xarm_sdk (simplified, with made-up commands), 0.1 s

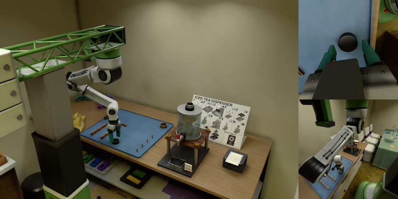R 461 112 46, 0 0 -100, -100 1 0, 68. Base. Camera -749 -924 1073, 77 47 -42, 52 -86 -2
arm.set_servo_cartesian([460.6, 112.0, 46.4, 179.9, -0.1, -90.5])
arm.set_gripper_position(611)
base.move(0.0, 0.0, 0.0)

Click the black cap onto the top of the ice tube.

arm.set_servo_cartesian([461.5, 111.9, 24.3, 179.9, -0.2, -90.4])
base.move(0.3, 0.2, 0.0)
